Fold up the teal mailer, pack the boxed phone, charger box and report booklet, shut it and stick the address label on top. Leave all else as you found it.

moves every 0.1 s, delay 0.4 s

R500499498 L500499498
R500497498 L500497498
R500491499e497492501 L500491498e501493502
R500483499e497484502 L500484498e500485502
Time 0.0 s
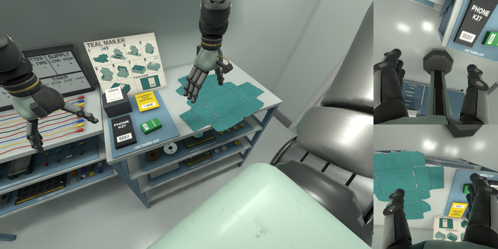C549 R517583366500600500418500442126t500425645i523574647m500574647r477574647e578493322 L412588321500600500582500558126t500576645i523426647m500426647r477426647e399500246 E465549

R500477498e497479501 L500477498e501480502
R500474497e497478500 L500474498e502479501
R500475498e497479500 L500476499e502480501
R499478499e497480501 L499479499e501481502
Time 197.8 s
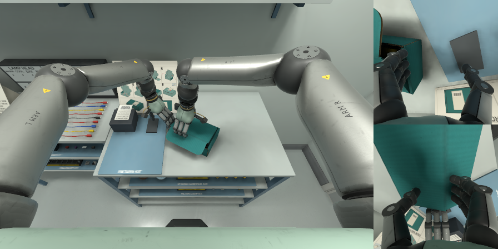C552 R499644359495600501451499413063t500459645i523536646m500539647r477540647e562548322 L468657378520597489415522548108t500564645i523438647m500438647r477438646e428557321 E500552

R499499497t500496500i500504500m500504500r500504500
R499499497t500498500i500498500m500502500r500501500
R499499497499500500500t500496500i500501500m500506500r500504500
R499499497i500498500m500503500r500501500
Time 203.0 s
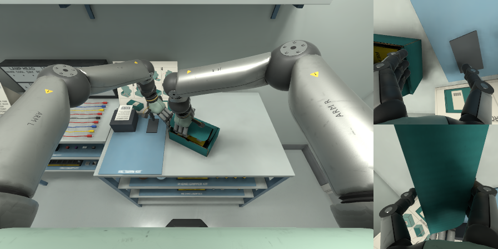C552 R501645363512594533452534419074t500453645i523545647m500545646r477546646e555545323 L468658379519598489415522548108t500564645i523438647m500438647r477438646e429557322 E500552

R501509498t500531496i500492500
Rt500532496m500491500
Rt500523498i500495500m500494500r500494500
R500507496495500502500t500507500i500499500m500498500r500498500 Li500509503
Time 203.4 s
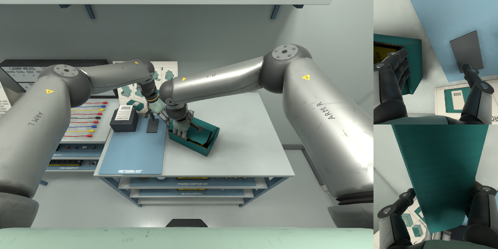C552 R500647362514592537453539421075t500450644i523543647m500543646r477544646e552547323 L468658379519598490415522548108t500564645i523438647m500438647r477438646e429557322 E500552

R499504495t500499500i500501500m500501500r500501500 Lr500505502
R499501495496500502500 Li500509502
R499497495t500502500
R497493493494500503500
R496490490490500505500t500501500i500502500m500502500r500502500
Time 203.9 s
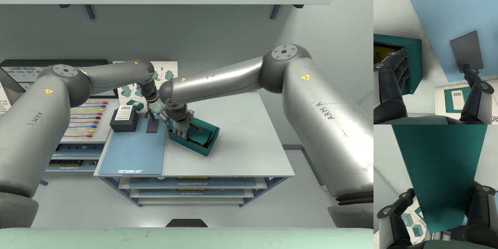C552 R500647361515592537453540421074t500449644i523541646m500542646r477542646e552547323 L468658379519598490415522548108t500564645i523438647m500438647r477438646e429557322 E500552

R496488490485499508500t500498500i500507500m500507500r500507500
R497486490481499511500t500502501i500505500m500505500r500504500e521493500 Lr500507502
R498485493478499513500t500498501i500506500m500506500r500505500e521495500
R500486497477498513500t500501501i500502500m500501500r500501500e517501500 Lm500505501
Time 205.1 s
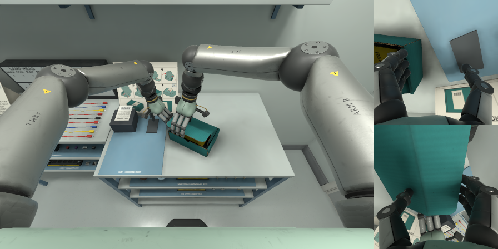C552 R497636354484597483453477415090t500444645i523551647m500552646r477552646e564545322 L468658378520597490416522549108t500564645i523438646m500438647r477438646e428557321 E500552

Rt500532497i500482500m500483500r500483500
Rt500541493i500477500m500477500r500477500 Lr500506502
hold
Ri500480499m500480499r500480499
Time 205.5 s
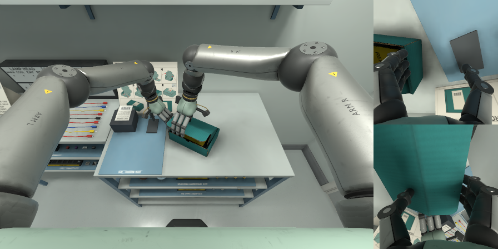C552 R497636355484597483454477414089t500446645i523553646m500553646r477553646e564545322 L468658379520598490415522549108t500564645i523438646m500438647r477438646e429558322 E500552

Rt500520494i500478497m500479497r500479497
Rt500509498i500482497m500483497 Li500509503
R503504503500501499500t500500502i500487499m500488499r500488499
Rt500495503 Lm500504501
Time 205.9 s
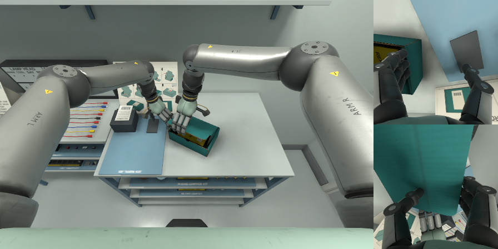C552 R497636356484597484454478414049t500473642i523540647m500540647r477540647e564545323 L468658379520598490415522548108t500564645i523438646m500438647r477438647e429558322 E500552

R502502501t500494504i500498501m500499501r500498501
Rt500494503i500499501m500499501r500499501
hold
Rt500498501
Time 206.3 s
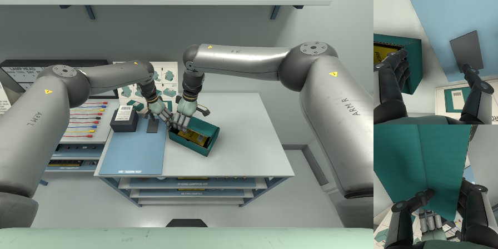C552 R498637356484597483453478414017t500488639i523523644m500523645r477523645e563546323 L468658379520598490415522548108t500564645i523438647m500438647r477438647e429558322 E500552

Rt500501499i500500499m500500499r500500499 Li500510502
hold
Rt500501499i500501499m500501499r500501499
Rt500500499i500502500m500502500r500502500
Rt500499500m500502500 Lr500507501
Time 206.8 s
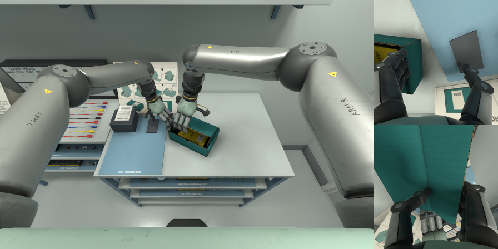C552 R498637356485597483453478414023t500482642i523523646m500523646r477523646e563546322 L468658379520597489415522548108t500564645i523438647m500438647r477438647e429557321 E500552

Rt500495500i500505500m500505500r500505500
Rt500484503i500510501m500510501r500510501
Rt500476503i500516501m500516501r500516501
Rt500470503i500520501m500514501r500518501 Li500509502
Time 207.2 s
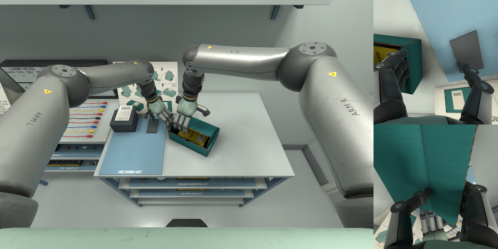C552 R498637356485597483453478415024t500483641i523524645m500525645r477525645e563546322 L468658379520597490415522548108t500564645i523438647m500438647r477438647e428557321 E500552

Rt500469501i500515501m500513501
Rt500470498i500510500m500511500r500510500
Rt500473496i500508500m500511500r500509500
Rt500490499i500509500m500511500r500510500
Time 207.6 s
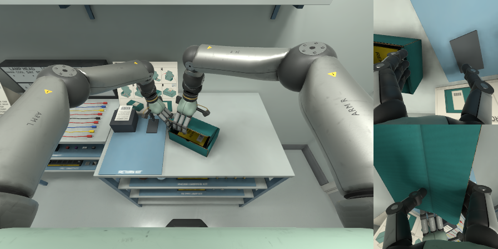C552 R498637356485597483453478415049t500469643i523536646m500536646r477536646e563546322 L468658378520597489415522549108t500564645i523438647m500438647r477438646e428557321 E500552

Rt500499501i500511500m500512500r500512500
Ri500508500r500508500
Rt500504502i500504500m500504500r500504500
Rt500504502 Lr500507502
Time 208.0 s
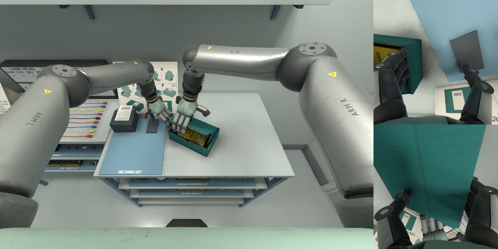C552 R498637356485597483453478415094t500437643i523550647m500549647r477549646e563546322 L468658378520597489415522549108t500564645i523438647m500438646r477438646e428557321 E500552

hold
hold
Rt500499501i500502500m500502500r500502500
Rt500498501i500503500r500503500
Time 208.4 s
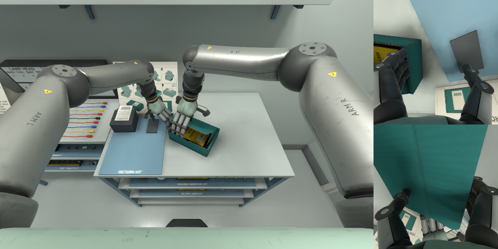C552 R498637356485597483453478415102t500439644i523558647m500559647r477558647e563546322 L468658378520597489415522549108t500564645i523438647m500438646r477438646e428557321 E500552

Rm500502500
Rt500498500 Lm500504502
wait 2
R505489506499500501500e498488499 Lr500507502
R509478511t500502500i500499500m500499500r500498500e497479498
R510472513499500501500t500506500i500495500m500495500r500495500e496479497
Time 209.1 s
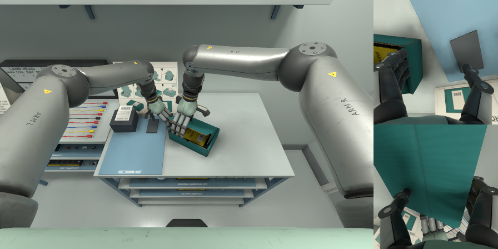C552 R498637356485597483453478415104t500438646i523561647m500560647r477561647e563546322 L468658379520597490415522549108t500564645i523438647m500438647r477438647e428557321 E500552

R509474511498500501500t500509500i500492500m500492500r500492500e494481497 Lm500505501
R509475509t500510500i500490500m500489500r500490500e493481497
R508474509499500500500t500508500i500489500m500489500r500488500e493480496
R509477508498499501500t500506499i500489500m500489500r500489500 Li500509501
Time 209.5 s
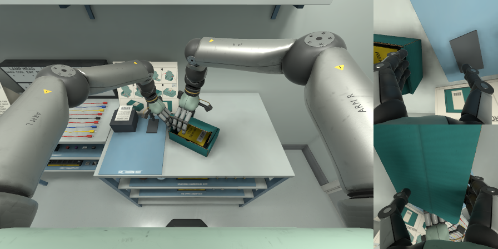C552 R500631359484597482453477415104t500438646i523561647m500560647r477560647e563541322 L468658378520597490415522549108t500564645i523438647m500438647r477438647e428557321 E500552

R509479508t500505499i500495500m500495500r500495500 Lr500507501
R509481509498500501500t500506500i500495500m500496500r500496500
R509482509t500498500i500498500e489486496
R510487511498500501500t500511500i500491499m500491499r500490499
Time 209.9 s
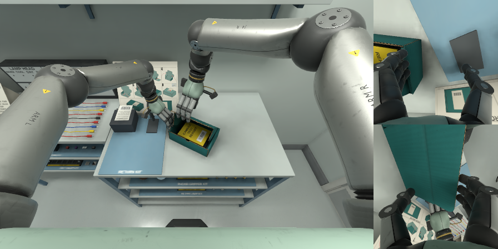C552 R503619363483596480454474415083t500448646i523549647m500549647r477549647e562531320 L468658379520597490416522549108t500564645i523438647m500438647r477438647e428557321 E500552

R511492513t500499500i500501500m500501500r500501500 L500513497i500509502
R512498515498500500500i500502500m500502500
R511500515t500498499
R508505512 Lr500507502
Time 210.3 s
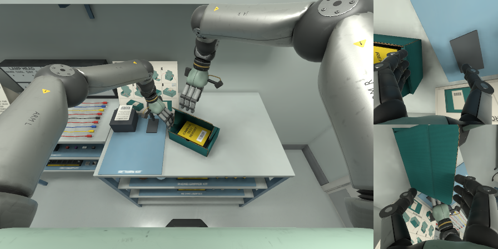C552 R507611367481596478455472415075t500451645i523544647m500544647r477544647e559526319 L468658378520597490416522549108t500564645i523438646m500438646r477438646e428557321 E500552

R506510508t500501500
R503516501
R498519494
R493521485 Li500509503
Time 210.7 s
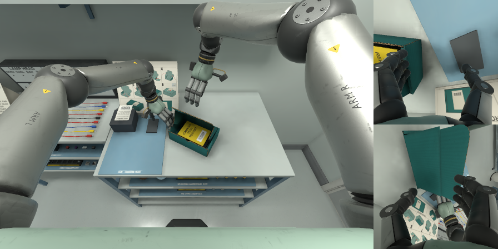C552 R511610373481595476455469416074t500452645i523544647m500544647r477544647e553526318 L468658378520597490416522549108t500564645i523438646m500438646r477438646e428557321 E500552

R489522477
R487521474501500500500
R487521474502500500500
R488522476503500499500 Lm500506501
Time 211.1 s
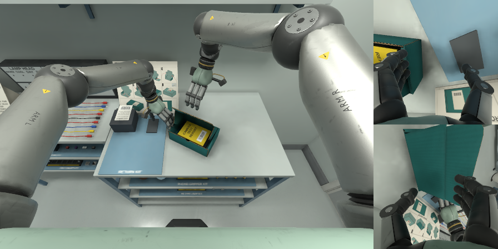C552 R511617373481595475455469416074t500453645i523545647m500544647r477545647e552530319 L468658378520597490416522549108t500564645i523438646m500438646r477438646e428557321 E500552

R488525478505501498500
R489526480507501497500
R490527481508500496500 Li500509502
R492527483509500495500
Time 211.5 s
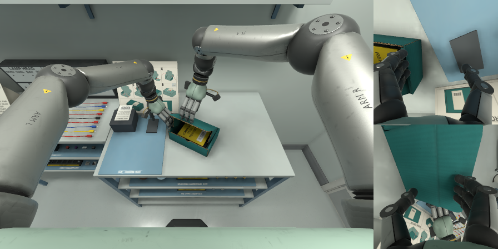C552 R505626362482596478455472416074t500453645i523545647m500544647r477545647e562534321 L468658378520597489416522549108t500564645i523438647m500438647r477438647e428557321 E500552

R493527485510501494500i500501500
R494528488513501493500
R495528490515501492500e483508502
R496525491516501491500e476506501
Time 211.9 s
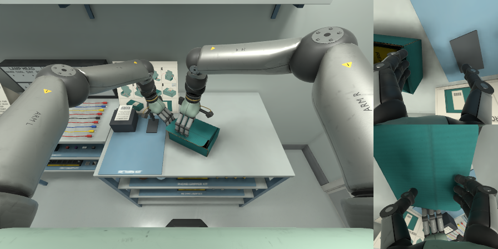C552 R501638354487599488453484413074t500453645i523545647m500544647r477545647e566539321 L468658378520597489416522549108t500564645i523438647m500438647r477438647e428557321 E500552

R496521492516501491500e473506500
R498517494515501492500e471506499
R499512496515501492500e470506498
R499510495516500491500
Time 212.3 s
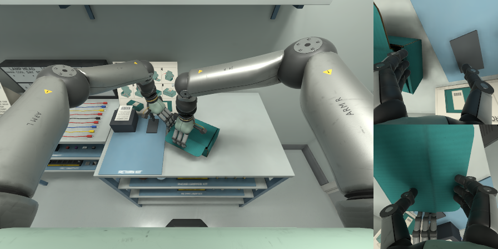C552 R498651349499600508451507413074t500453645i523545647m500545647r477545647e561544322 L468659378520597489415522549108t500564645i523438647m500438647r477438647e428558321 E500552

R499509495516500491500
R499508496516501491500
R499507497515501492500
R500504498510501495500i500502500 Lm500505502
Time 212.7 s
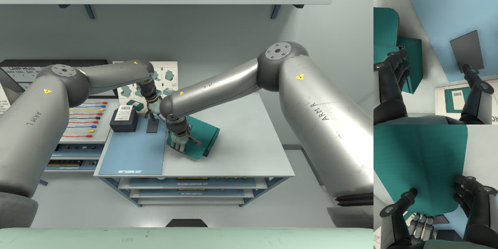C552 R497657347512594531452533419074t500453645i523545646m500545647r477545647e549545322 L468658379520597490415522549108t500564645i523438647m500438647r477438647e428557321 E500552

R501501500
hold
hold
R500504500504500497500 Lr500508502
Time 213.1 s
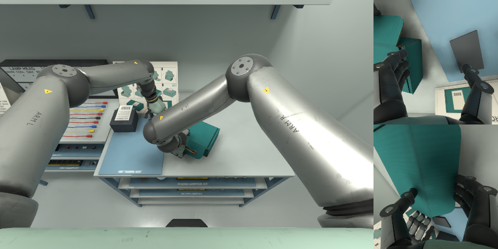C552 R497660346523583550457555428074t500453645i523544646m500545647r477545647e534550319 L468658379520597490415522549108t500564645i523438647m500438646r477438647e429557322 E500552

R499506499508501495500
R499505498506501497500i500500501 Lm500506501
R501502500504501499500
R505499505506501497500i500499500
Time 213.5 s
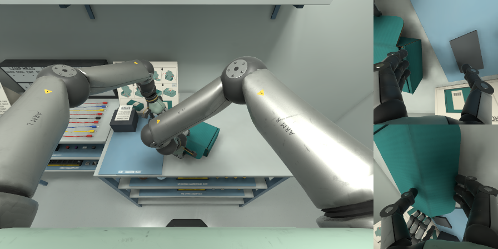C552 R497660346524582552457557430074t500453645i523546646m500545647r477545647e531551318 L468658379520597490415522548108t500564645i523438647m500438647r477438647e429557322 E500552

R506496508509501494500
R506492509507500495500i500498500r500498500
R507488510503500499500
R509487512497500502500i500497500r500497500
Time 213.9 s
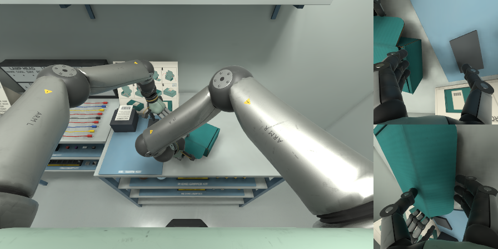C552 R496661346528576558459564436075t500453645i523546647m500546646r477546646e525554316 L468658379520597490415522548108t500564645i523438647m500438647r477438647e429557322 E500552

R509487511492500504500m500497500
R508486511489500506500i500496500r500496501 Lr500508501
R508486511488499507500t500504500i500497500r500497500
R508487511487499507500t500505500
